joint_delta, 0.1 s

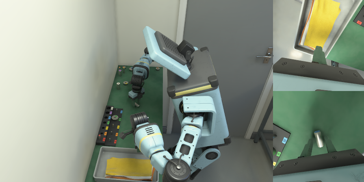R joints 95 51 -95 129 -110 85 -58, 364 -206 27, 4 -4 -100, -68 -73 0, 40. L joints 105 78 -80 142 -87 94 -106, 304 309 152, 0 0 -100, 17 -99 0, 0. Torso joints 455. Base. Camera 244 1122 1148, 7 -79 -60, -100 -9 0

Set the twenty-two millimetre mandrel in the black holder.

R492524524458586460422500 B500500500
